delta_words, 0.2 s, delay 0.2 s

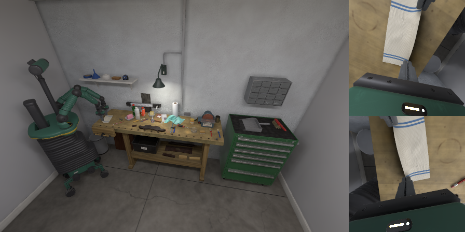R -1025 1126 1693, 0 100 0, 100 0 6, 2. L -1033 1127 1853, 1 100 0, -100 1 -6, 2. Base. Camera 1163, 0 53 85, 100 0 0

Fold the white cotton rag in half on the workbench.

R left 20 down 20 near 1 tipaway 0 close 1 L left 21 down 19 near 1 tipaway 0 close 2 B500500500
